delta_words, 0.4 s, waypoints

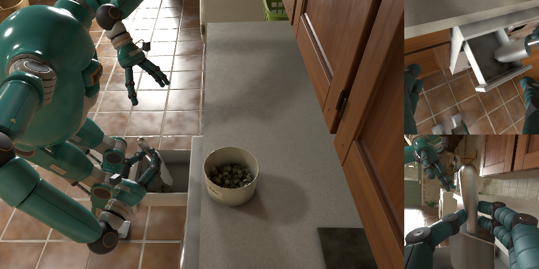R -173 636 574, 38 -21 90, 90 -13 -41, 10, tips 0 -13 145, 12 14 146, -12 14 146. L -186 589 790, 42 81 -42, -47 -20 -86, 126, tips 0 75 145, 12 -74 147, -12 -74 147. Camera 677, -3 70 71, 100 5 0

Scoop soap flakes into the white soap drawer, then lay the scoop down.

R right 40 up 65 away 11 tipnear 5 cw 25 tipleft 26 close 10t500529483i500474487m500475487 L right 1
